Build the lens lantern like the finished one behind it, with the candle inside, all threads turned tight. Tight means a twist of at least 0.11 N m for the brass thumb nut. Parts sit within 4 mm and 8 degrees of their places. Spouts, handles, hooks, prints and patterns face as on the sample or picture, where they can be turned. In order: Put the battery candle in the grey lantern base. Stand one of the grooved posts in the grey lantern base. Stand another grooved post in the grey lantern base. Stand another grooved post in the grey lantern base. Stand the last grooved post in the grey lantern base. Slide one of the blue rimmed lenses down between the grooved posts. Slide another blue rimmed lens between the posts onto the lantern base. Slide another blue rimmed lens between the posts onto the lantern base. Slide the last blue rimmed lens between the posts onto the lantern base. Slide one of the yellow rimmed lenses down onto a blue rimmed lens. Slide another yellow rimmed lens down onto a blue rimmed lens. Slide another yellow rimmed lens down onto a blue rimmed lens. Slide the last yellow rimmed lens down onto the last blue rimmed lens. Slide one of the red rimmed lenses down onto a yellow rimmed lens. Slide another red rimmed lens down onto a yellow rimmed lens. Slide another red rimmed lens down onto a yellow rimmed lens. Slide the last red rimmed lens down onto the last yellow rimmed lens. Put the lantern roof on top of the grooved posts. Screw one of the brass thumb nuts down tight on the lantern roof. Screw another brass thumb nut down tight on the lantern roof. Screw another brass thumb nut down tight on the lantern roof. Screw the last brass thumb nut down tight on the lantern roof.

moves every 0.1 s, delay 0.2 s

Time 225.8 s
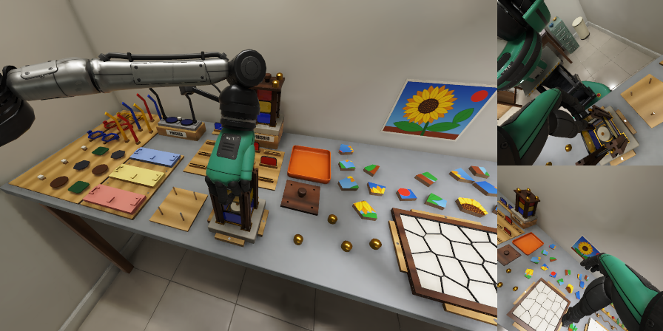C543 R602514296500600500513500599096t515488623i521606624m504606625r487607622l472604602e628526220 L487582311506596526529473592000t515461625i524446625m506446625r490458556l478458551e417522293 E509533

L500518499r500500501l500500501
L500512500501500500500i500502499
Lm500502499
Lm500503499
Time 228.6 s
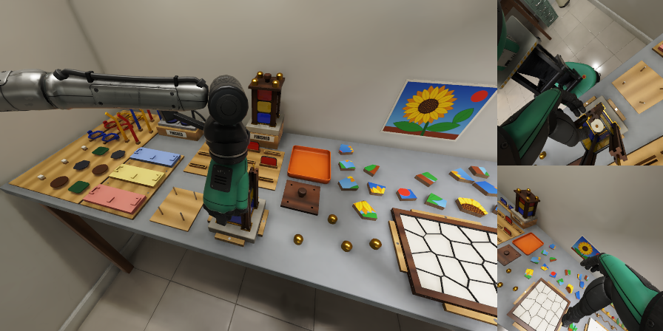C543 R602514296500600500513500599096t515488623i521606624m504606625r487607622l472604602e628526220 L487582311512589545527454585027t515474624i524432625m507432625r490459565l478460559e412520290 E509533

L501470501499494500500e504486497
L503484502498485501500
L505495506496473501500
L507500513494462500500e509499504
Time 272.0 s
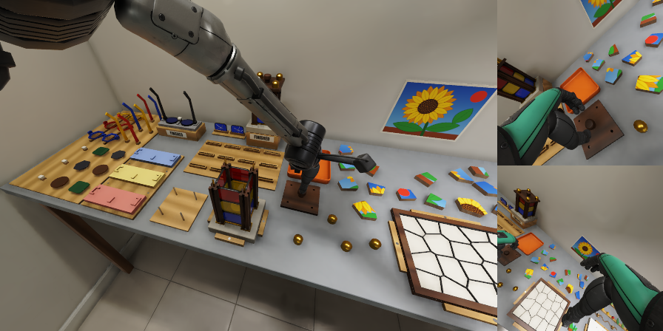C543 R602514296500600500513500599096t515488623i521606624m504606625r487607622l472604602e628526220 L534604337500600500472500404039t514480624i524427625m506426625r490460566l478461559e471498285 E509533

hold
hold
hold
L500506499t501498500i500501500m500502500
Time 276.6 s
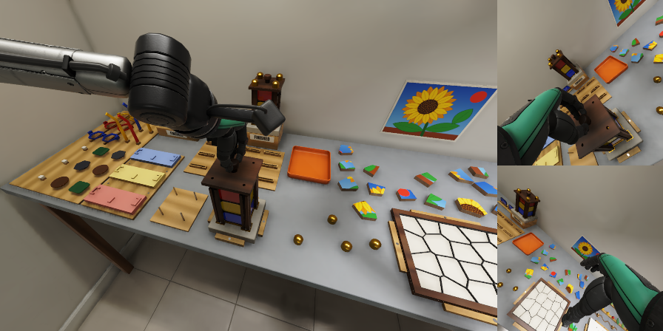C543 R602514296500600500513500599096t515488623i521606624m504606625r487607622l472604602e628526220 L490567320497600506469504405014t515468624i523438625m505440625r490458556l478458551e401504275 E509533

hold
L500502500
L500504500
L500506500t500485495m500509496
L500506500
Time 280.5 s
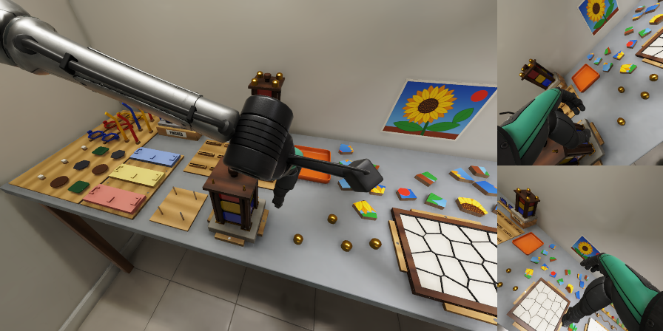C543 R602514296500600500513500599096t515488623i521606624m504606625r487607622l472604602e628526220 L519583308498600502461501408037t515479624i524427625m507427625r490460566l479461559e430502290 E509533

L515549493e529526515
L507545496500501499500e520526512
L502538498e514523509
L500525499e507514506
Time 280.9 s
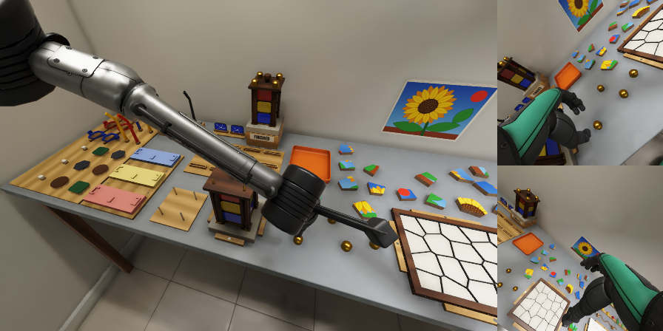C543 R602514296500600500513500599096t515488623i521606624m504606625r487607622l472604602e628526220 L527604304499600500458500409037t515479624i524427625m507427625r490460566l479461559e443511296 E509533

L499511500
hold
hold
hold
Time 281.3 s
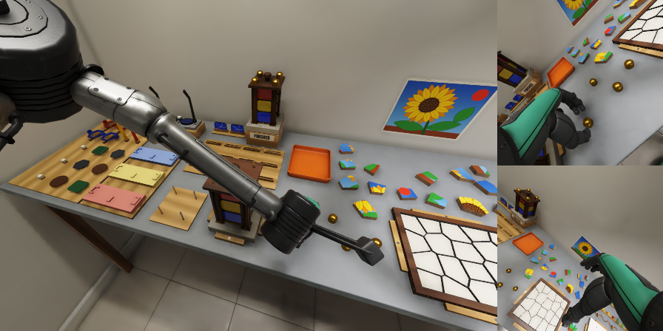C543 R602513296500600500513500599096t515488623i521606624m504606625r487607622l472604602e628526220 L527608304500600501458500409037t515479624i524427625m507427625r490460566l479461559e445515297 E509533

L500500500
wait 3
L500505500t500495500i500506500m500506500
L500510500t500489500i500512500m500511500e499514504
L500513500t500489500i500512500m500512500e498518505
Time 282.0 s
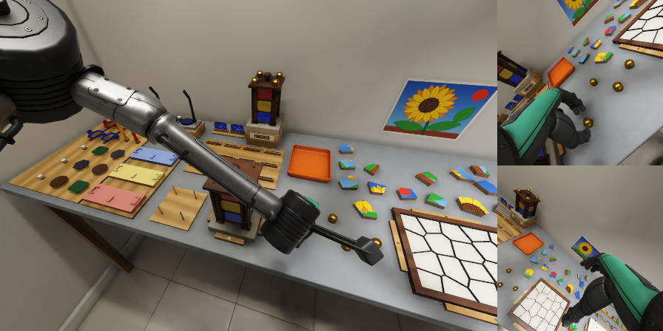C543 R602513296500600500513500599096t515488623i521606624m504606625r487607622l472604602e628526220 L527608304500600501458501409036t515479624i524428625m507427625r490460566l479461559e445515298 E509533

L500511501t500490500i499506500m500505500e498517504
L500507500t500501500i499502500m500502500e497512503
Lt501497499i499503499m500502499r500500499e499505501
L500501500t501493497i499505498m499504498r500500497l500500498
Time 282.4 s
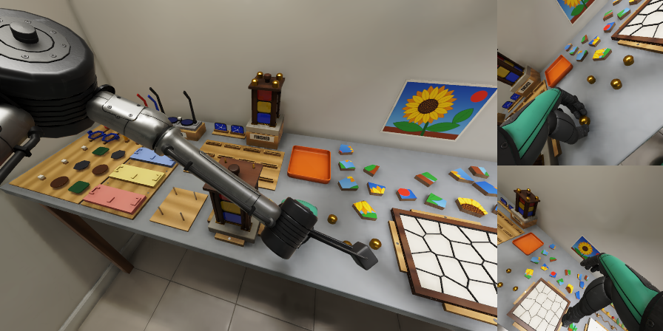C543 R602514296500600500513500599096t515488623i521606624m504606625r487607622l472604602e628526220 L527613305500600501458500409016t515469625i524438626m507438626r490460566l479461559e445522300 E509533

Lt501490497m499504498
Lt501488497i499506498m500506498r500500497l501500497
L500498500t501489497r500500497
L500489500r500500497l501499498
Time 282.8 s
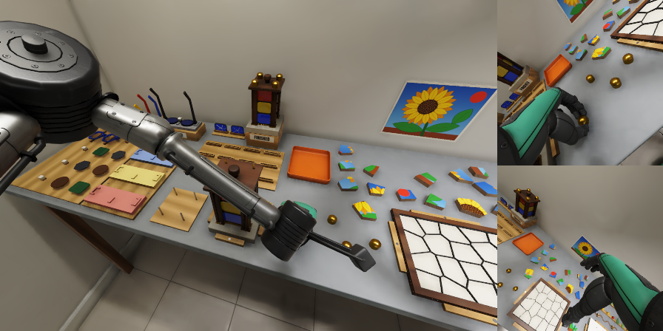C543 R602514296500600500513500599096t515488623i521606624m504606625r487607622l472604602e628526220 L527614305500600501458500409015t515469624i523439625m506439625r490460563l479461557e445523300 E509533

L500479501r500500497l500500498
L500475501500498500500
L500476501500495500500r500499497l500500498
L501471504500486500500e505484496
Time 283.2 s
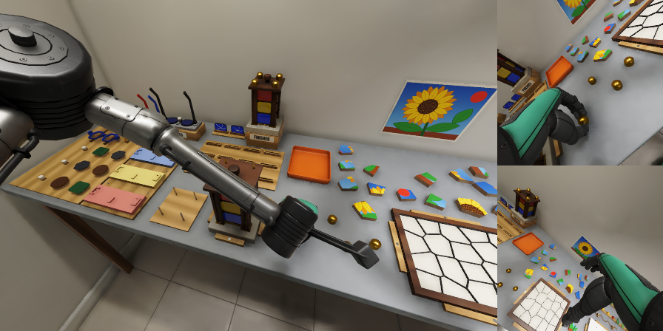C543 R602514296500600500513500599096t515488623i521606624m504606625r487607622l472604602e628526220 L527609305500600501459500409015t515469624i523440625m507439625r490460560l479460555e443519299 E509533

L501463507500474500500e512482494
L500452507500463500500r499499498l500499498e517479493
L496446506500455500500e522479491
L487446507500451500500e515479491
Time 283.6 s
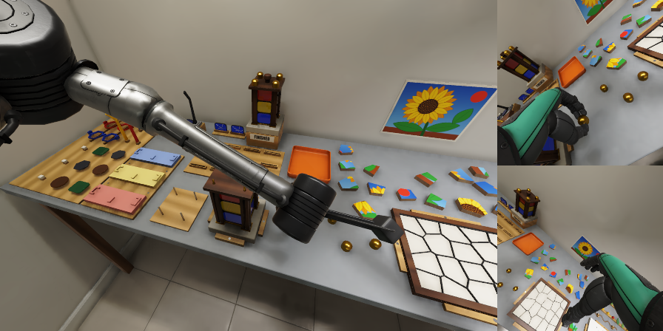C543 R602514296500600500513500599096t515488623i521606624m504606625r487607622l472604602e628526220 L527593307500600500490500400015t515469624i523440625m507439625r490459557l479460552e446512297 E509533

L476452511500451501500r500498499l500499499e510478489
L463460519500451501500e497481491
L453468525500452500500e486487494
L447474529500452500500e482484492
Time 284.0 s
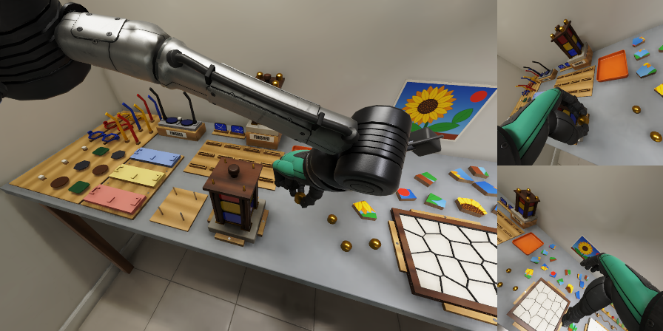C543 R602514296500600500513500599096t515488623i521606624m504606625r487607622l472604602e628526220 L520575310500600500547501412014t515469624i523440625m507439625r490458556l478459551e449504293 E509533

L446478530499452501500e487474484
L449478528499451501500e496468479
L455477526500451501500e499479485
L464478523501453501500e500493495
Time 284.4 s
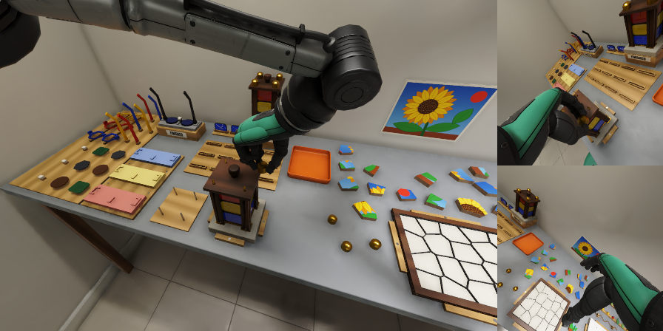C543 R602514296500600500513500599096t515488623i521606624m504606625r487607622l472604602e628526220 L497564321500600499594500467014t515469624i523440625m507439625r490457556l478458551e444495287 E509533

L472485520500458501500e500504502
L482501514500465500500e505510508
L491518507500472500500
L497527502500483501500
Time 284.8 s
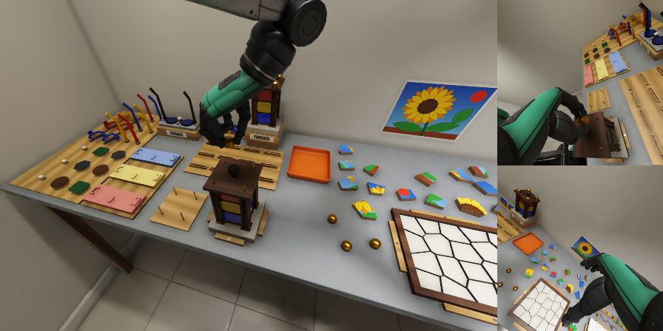C543 R602514296500600500513500599096t515488623i521606624m504606625r487607622l472604602e628526220 L486558329500600499597500525014t515469624i523440625m507439625r490457556l478458551e444494287 E509533

L499526500
L500517499
L500507499
hold
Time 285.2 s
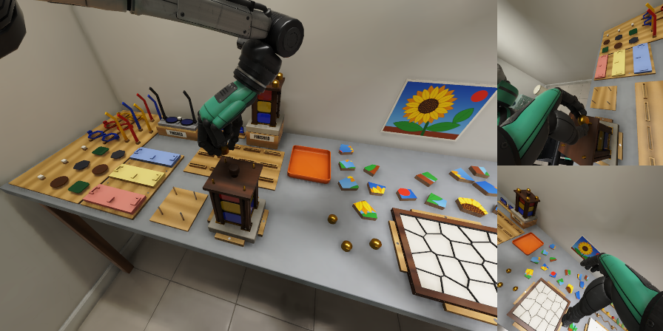C543 R602514296500600500513500599096t515488623i521606624m504606625r487607622l472604602e628526220 L485567329499600499592501540014t515469624i523440625m507439625r490457556l478458551e445499290 E509533

hold
Lt500490497i500505499
hold
hold
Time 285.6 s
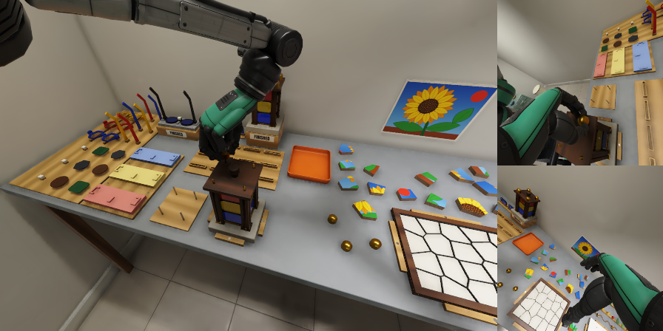C543 R602514296500600500513500599096t515488623i521606624m504606625r487607622l472604602e628526220 L485568329499600499592501539014t515469624i524440625m507439625r490457556l478458551e445499291 E509533

L500502500
L500505500
L500507500
L500506500
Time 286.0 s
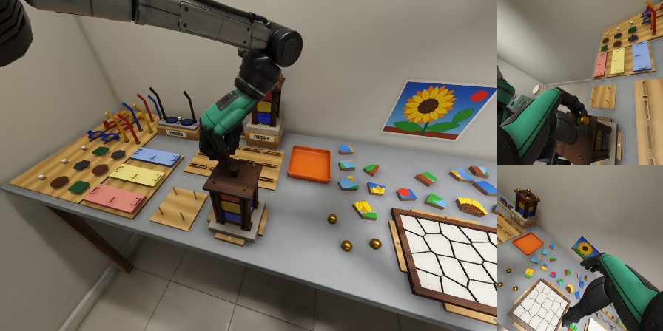C543 R602514296500600500513500599096t515488623i521606624m504606625r487607622l472604602e628526220 L485569329499600499592501539014t514469624i524440626m507439625r490457556l478458551e445500291 E509533

hold
hold
hold
hold
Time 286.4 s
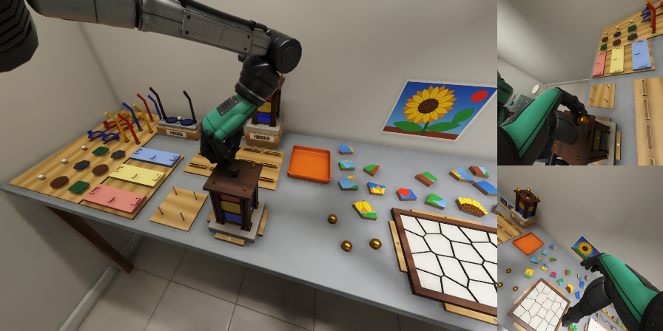C543 R602514296500600500513500599096t515488623i521606624m504606625r487607622l472604602e628526220 L485571329499600499592501539014t514469624i524440626m507439625r490457556l478458551e445501291 E509533

hold
L500503500
L500505499500502500500
L500504499500513500500e499495497
L501501500500527499500e495490494
L501500500500544499500
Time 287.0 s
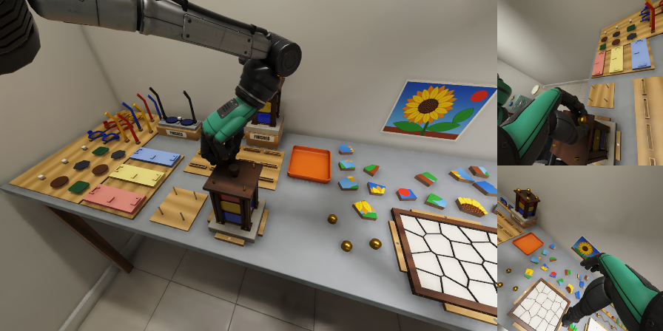C543 R602514296500600500513500599096t515488623i521606624m504606625r487607622l472604602e628526220 L485572329499600499596501528014t515469624i524440626m507439625r490457556l478458551e445500291 E509533

L501500500500555500500
L501500500501561500500e470484486
L500500499501563500500
L500500499500563500500
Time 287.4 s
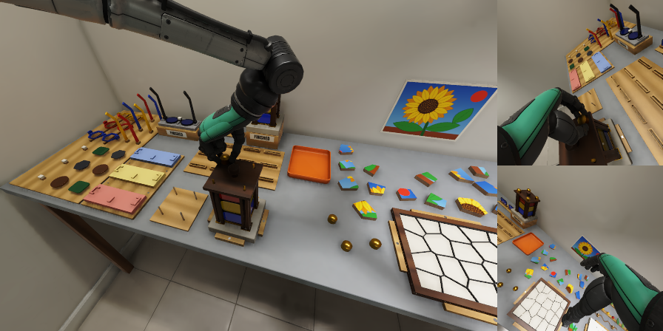C543 R602514296500600500513500599096t515488623i521606624m504606625r487607622l472604602e628526220 L485573329500600500594500465014t514468624i524440626m507439625r490457556l478458551e437495287 E509533

L500500499500563500500
L500500499500563500500e436521486
L499500499500562499500
L499500499500560500500
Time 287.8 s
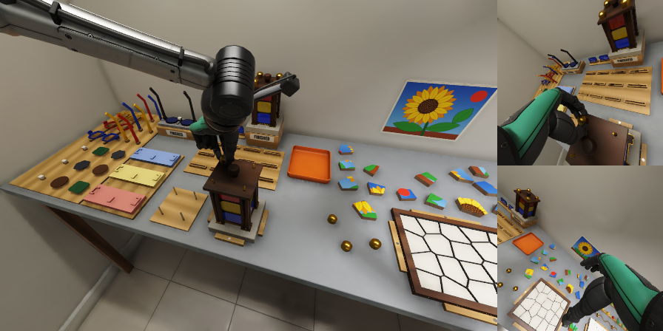C543 R602514296500600500513500599096t515488623i521606624m504606625r487607622l472604602e628526220 L485573330499600500532500405014t514468624i525440626m507439625r490457556l478458551e416497281 E509533

L499500499500558500500e454528480
L499500499500553500500
L499500500500548499500
L499500500499546499500e483530498
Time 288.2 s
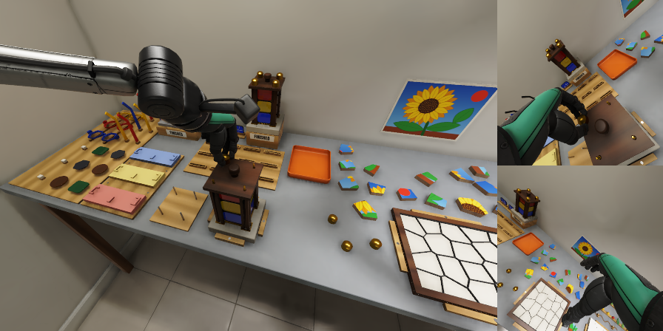C543 R602514296500600500513500599096t515488623i521606624m504606625r487607622l472604602e628526220 L484573329499600500454499411014t514468624i525440626m507439625r490457556l478458551e397508273 E509533

L499500500499545499500e489539506
L499500501500546500500t501491498i498506498e496541513
Re500500502 L499500501500548500500e506538518
L500500501500554500500
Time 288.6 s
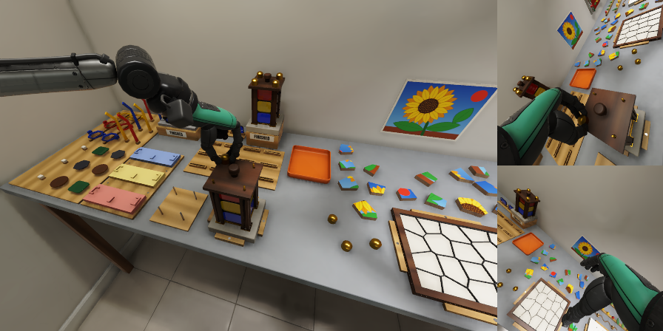C543 R602513296500600500513500599096t515488623i521606624m504606625r487607622l472604602e628526220 L484572329499600500406499465014t515468624i524439626m507439625r490457556l478458551e392522274 E509533

L500500500499558500500
L500500501499562500500
L500500501500563500500e546505533
L500500501500563500500
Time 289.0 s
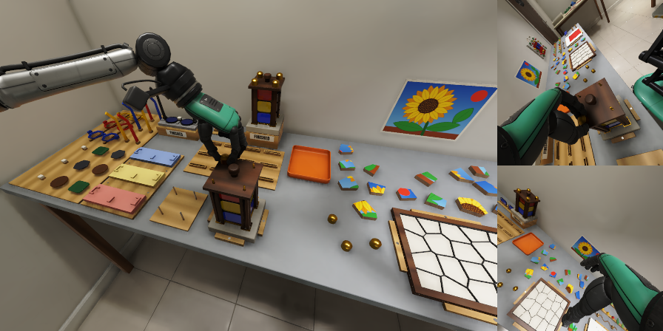C543 R602514296500600500513500599096t515488623i521606624m504606625r487607622l472604602e628526220 L484572329500600499406500534014t515468624i524439626m507439625r490457556l478458551e402530286 E509533

L500500500500563500500e554494526
L501501500500563501500
L501500500501562501500e551489516
L501501500501559501500e544474507
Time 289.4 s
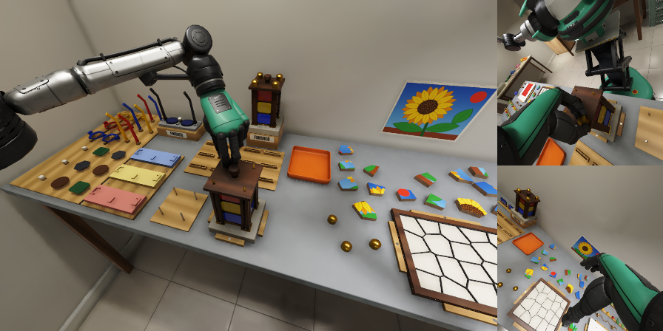C543 R602514296500600500513500599096t515488623i521606624m504606625r487607622l472604602e628526220 L485572330502600499466502594014t516469624i524439626m506440625r490457556l478458551e422530297 E509533

L500501500502555502500t496490497i499508498m500502499e541456500
L500499500502548502500e533455495
L499500500501540502500e524468493
L500500500501526501500i499506498m500504498
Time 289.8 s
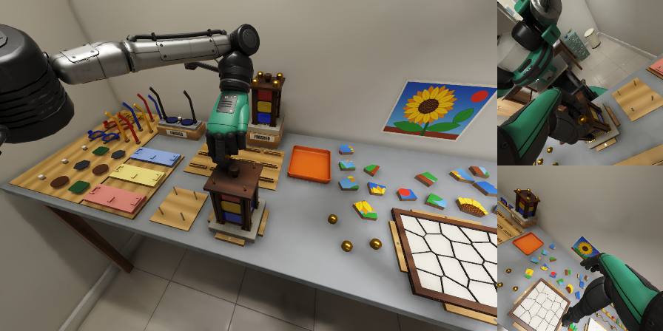C543 R602514296500600500513500599096t515488623i521606624m504606625r487607622l472604602e628526220 L485572329501600498546501589014t516469624i524440626m506440625r490457556l478458551e437517298 E509533

hold
hold
hold
L500500500
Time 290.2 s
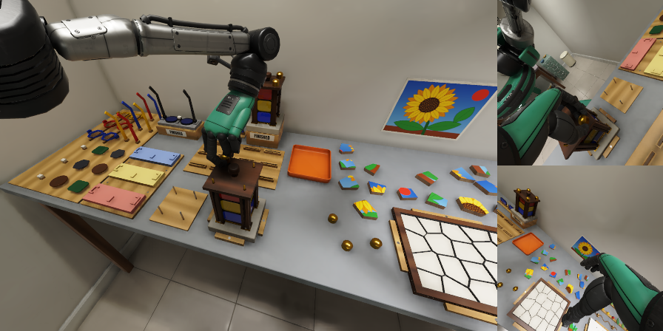C543 R602513296500600500513500599096t515488623i521606624m504606625r487607622l472604602e628526220 L485572329501600498559501581014t515469624i524440626m506440625r490457556l478458551e440513297 E509533

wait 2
L500496500t499494498i499504499m500503499e502494498
L500492499501498501500t500499500i500501500m500501500e501492497
L500489499501486501500t500501500i500499500m500499500e498493497
L500490500501472501500t500501500i500499500m500498500e494497498
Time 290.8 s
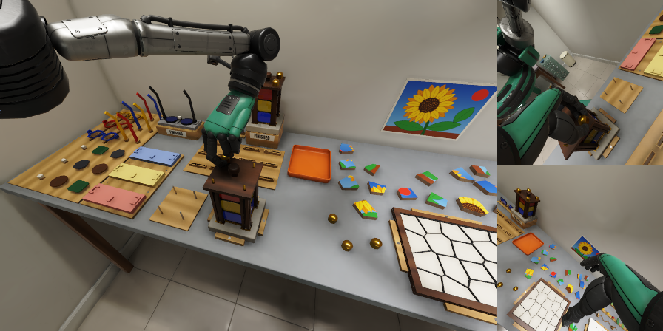C543 R602514296500600500513500599096t515488623i521606624m504606625r487607622l472604602e628526220 L485571329501600498559501581016t515470624i525439626m506439625r490457556l478458551e441512296 E509533

L499494501501456500500t500502500i500498500m500497500e485500499
L499497502500445500500t500504500i500494500m500495500r500502504l500501504
L498499502500438500500t500503500r500501504l500501503
L498500500500437500500i499497500m500497500r500502507l501502506e446516492
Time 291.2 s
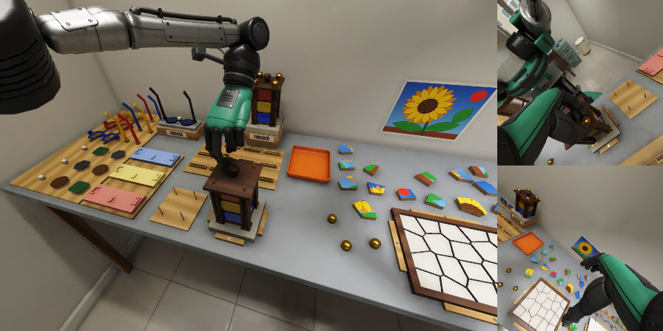C543 R602514296500600500513500599096t515488623i521606624m504606625r487607622l472604602e628526220 L485569329500600499519501598019t515471624i525437626m506437625r490457556l478458551e435512296 E509533

L499499500500437499500l500500503
L498499500500436499500r500500504l500500503
L499498500501436500500r500500502l500500502
L499499499501437500500r500500502e451493466
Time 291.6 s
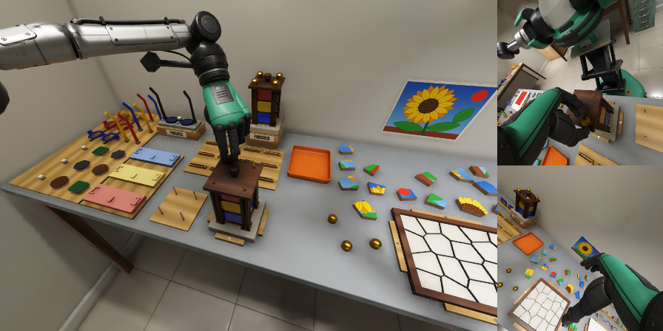C543 R602514296500600500513500599096t515488623i521606624m504606625r487607622l472604602e628526220 L485568329500600499437501578025t515473624i524433626m506433625r490460563l478460557e414516290 E509533

L499500499501438499500
L499499499501440499500r500500501l501500501e469482465
L500499499501445499500
L501499499501451499500e495467474
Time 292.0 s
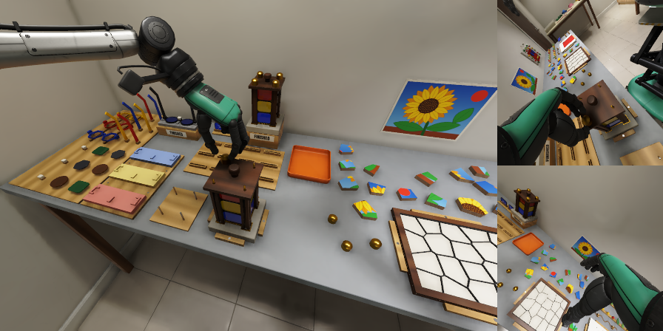C543 R602514296500600500513500599096t515488623i521606624m504606625r487607622l472604602e628526220 L484569330499600499400499501025t515473624i524433626m506433625r490460565l478460558e398512277 E509533

L501500499501455499500l500501501
L500499499501458500500e509469485
L500499498500460500500e508483494
L500500499500460500500e508495504
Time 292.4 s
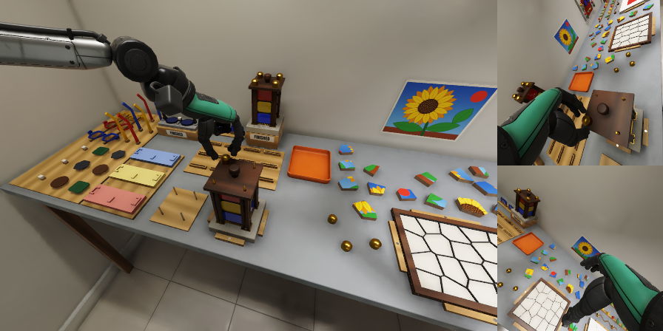C543 R602514296500600500513500599096t515488623i521606624m504606625r487607622l472604602e628526220 L484569330500600499422499437025t515473624i524433626m506433625r490460566l479461560e399499268 E509533

L500501500500455500500e512502514
L501500501500449500500e518508524
L502499500500444500500e531502528
L502499500500440500500
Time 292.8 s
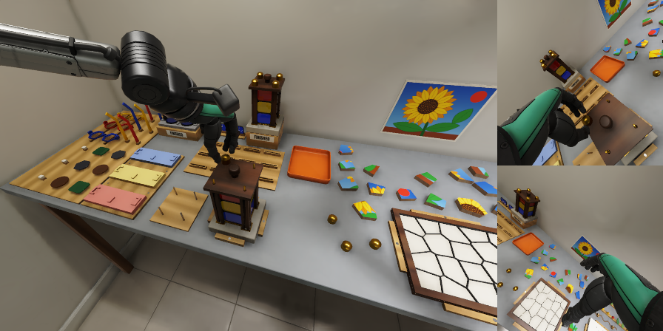C543 R602514296500600500513500599096t515488623i521606624m504606625r487607622l472604602e628526220 L484569330500600499480499402025t515473624i524433626m506433625r490460566l478461560e403499273 E509533

L501499500500437501500e558482522
L501500499500436501500
L501500499500436501500e557494518
L501500499499437500500e554498514
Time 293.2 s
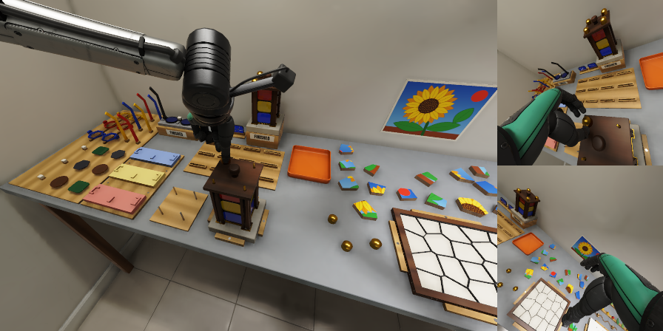C543 R602514296500600500513500599096t515488623i521606624m504606625r487607622l472604602e628526220 L484568330500600500552500414025t515473624i524433626m506433625r490460566l478461560e422494282 E509533

L501500499499437500500e548502511
L501501499499437500500
L501502499499444500500
L500504500499455500500e517513509
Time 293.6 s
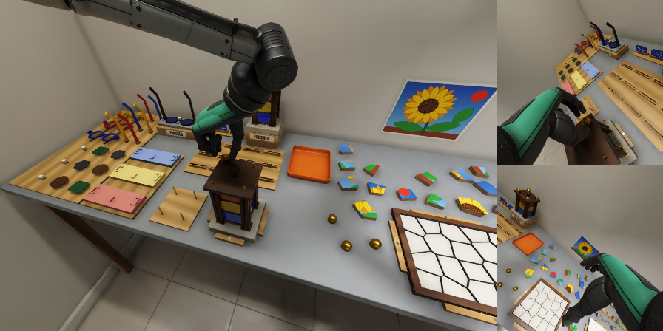C543 R602514296500600500513500599096t515488623i521606624m504606625r487607622l472604602e628526220 L485568329500600500599500485025t515473624i524433626m506433625r490460566l478461560e441496288 E509533

L499506500500471500500
L499507499500487500500
L499505499
L500502500
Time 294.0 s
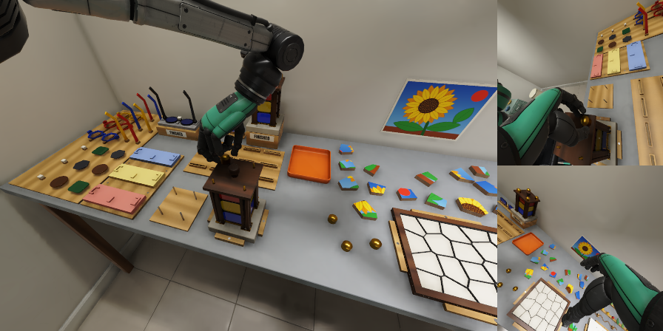C543 R602514296500600500513500599096t515488623i521606624m504606625r487607622l472604602e628526220 L485570329500600500592500539025t515473624i524433626m506433625r490460566l478461560e446500291 E509533

L500500500500500500500
L500500500
hold
Lt500497500i500505499m500503500
L500501500t500495500i500507499m500505500
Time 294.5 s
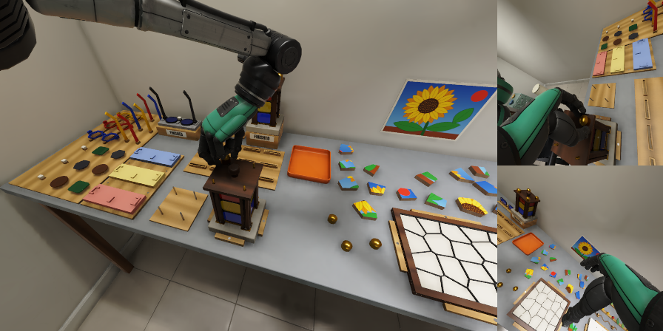C543 R602514296500600500513500599096t515488623i521606624m504606625r487607622l472604602e628526220 L485571329500600499592501540025t515473624i524433626m506433625r490460566l478461560e446500291 E509533

L500503500i500506500m500505500
Lt500498500i500504500m500505500
L500501500500503500500t501493498i499503499m500502499l500500499
L500500500500515500500t502481494i498508497m499507497r500500498l501499498
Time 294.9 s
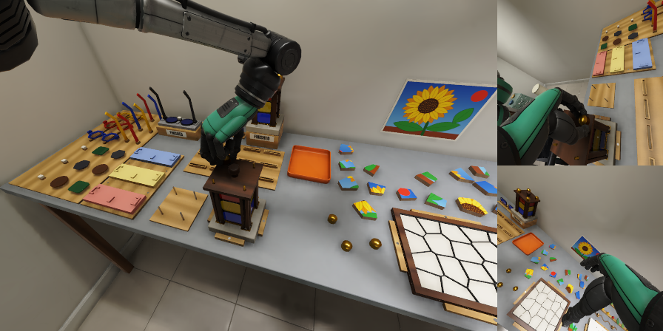C543 R602514296500600500513500599096t515488623i521606624m504606625r487607622l472604602e628526220 L485572329500600499592501540017t514470625i524439626m506439625r490460566l478461560e446500291 E509533

L500500500500529500500t503475491i498511496m499509495r500500497l501500497e494490494
L500500499500545500500t502482494i499509497m500507497r500500497l501499497
L499499499500556500500t502481493i499511496m500508496r500500497
L499499499500562500500t502479492i498512495m500509496r500500497l501500498e466485486
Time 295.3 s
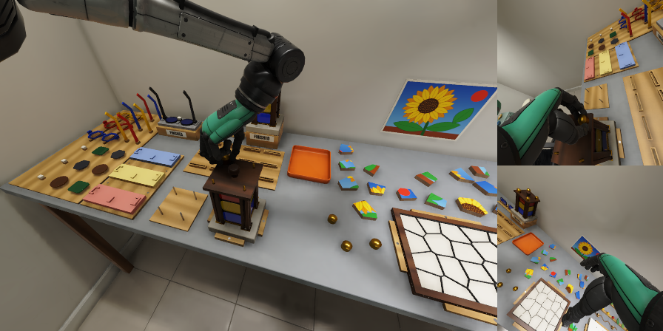C543 R602514296500600500513500599096t515488623i521606624m504606625r487607622l472604602e628526220 L485573329500600499600501504013t515468624i524439625m506440624r490460563l479461557e443497289 E509533

L499499500500563500500t502477491i497513495m499510496r500500497l500500498
L499499500500563500500t503474490i497514495m499511495r500500497l500500498e452494483
L499499500500562500500l500500498e440512487
L499499500500562500500t502475490r500499497l500499498
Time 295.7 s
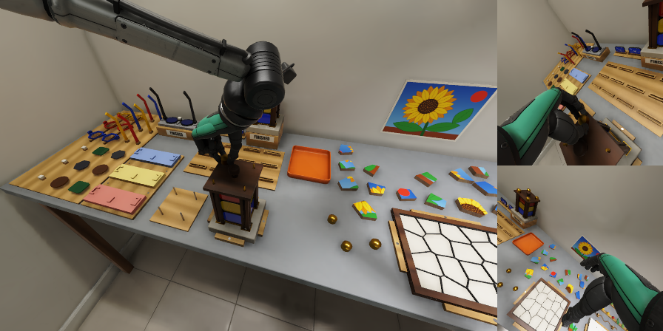C543 R602514296500600500513500599096t515488623i521606624m504606625r487607622l472604602e628526220 L485573329499600500568500426013t515468624i524440625m506440624r490460560l479460554e427493283 E509533

L499499500500562499500t502476491i498514495m500510496l500499498
L499499500500560499500t502478491i498513495m500509496e444528479
L499499500500558499500t502479493i498512496r499499499l500499499
L499499500500553499500t502480493i497511496m500508496
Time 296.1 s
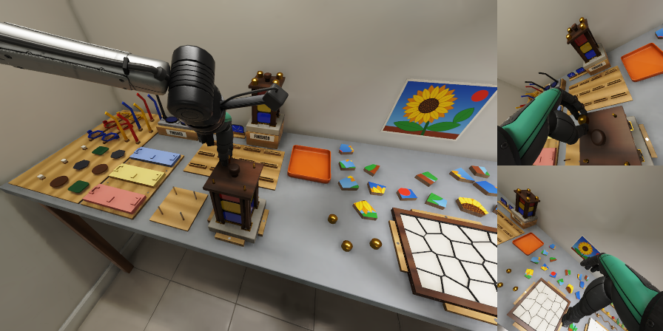C543 R602513296500600500513500599096t515488623i521606624m504606625r487607622l472604602e628526220 L484572329499600500478499402013t515467624i525439625m506440625r490459557l479459552e404503276 E509533

L499499500500549499500t502481494r500499499l500499499
L499499501500547499500t502483494m500508497r500499499e484531499
L500499501500546499500e491537507
Re500499500 L500499501499546499500e498540513
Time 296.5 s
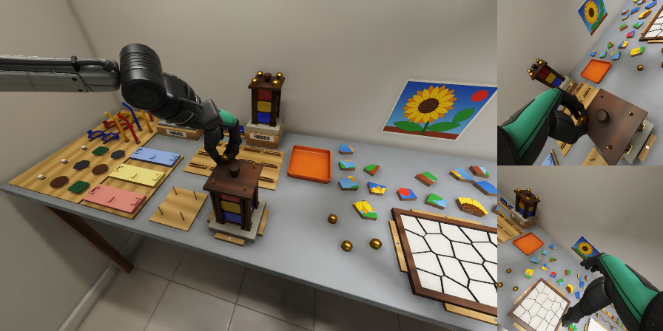C543 R602514296500600500513500599096t515488623i521606624m504606625r487607622l472604602e628526220 L484573329499600500420499439013t515468624i523439625m506440625r490458556l478458551e393515273 E509533

L500499501499549500500e508536519
L500499500500554500500
L500500500500559500500t501481494r500499500
L500499500500562500500
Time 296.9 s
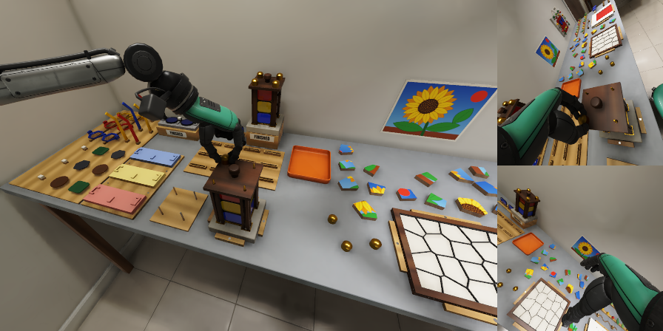C543 R602514296500600500513500599096t515488623i521606624m504606625r487607622l472604602e628526220 L484572329499600499400499496013t515468624i523439625m506440625r490457556l478458551e395528280 E509533

L501499500500563500500e547505533
L501500500500563500500e552499530
L501500500500563500500e554495525
L501499499500563501500
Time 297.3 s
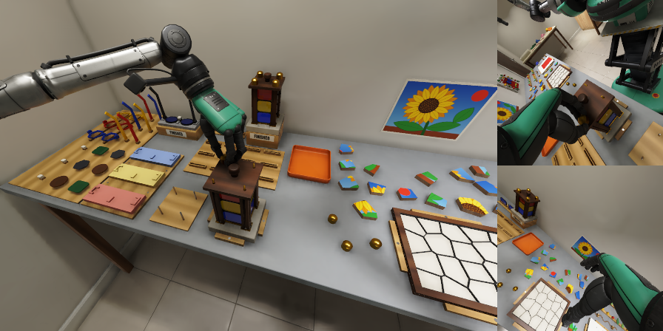C543 R602513296500600500513500599096t515488623i521606624m504606625r487607622l472604602e628526220 L485572329501600499432501574013t515468624i523439625m506440625r490457556l478458551e412531292 E509533

L501500499501562501500t501482494m500507497e548488513
L501500499501558501500t500483494e543467505
L500500499501554502500i498511496m501504498e539452497
L499499499502546502500t499483494e530457494
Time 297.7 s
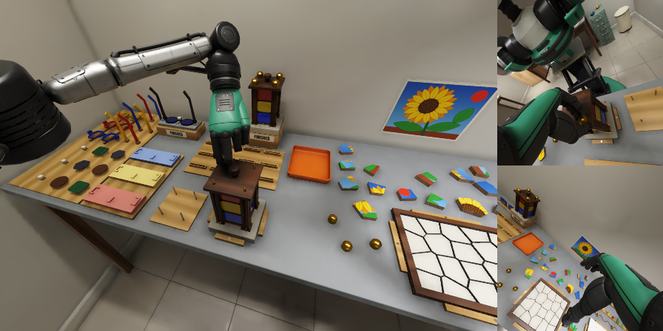C543 R602514296500600500513500599096t515488623i521606624m504606625r487607622l472604602e628526220 L485572329502600498511502599013t516468624i523439625m506441625r490457556l478458551e431525298 E509533

L499499499501537501500e519472493
L499499499501522501500
L499500500501509501500
L499499500t500481493m499506497
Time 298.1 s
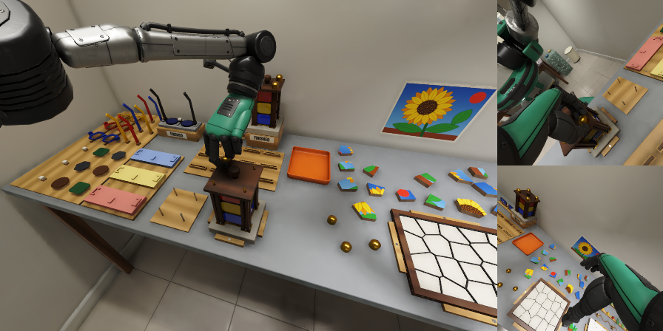C543 R602514296500600500513500599096t515488623i521606624m504606625r487607622l472604602e628526220 L485573329501600498558501581014t515469624i523439625m507440625r490457556l478458551e440514297 E509533

hold
L499499499
L499497499t500490497i499505498m500503498
L499494499t500500501i500501500m501500500e501492497
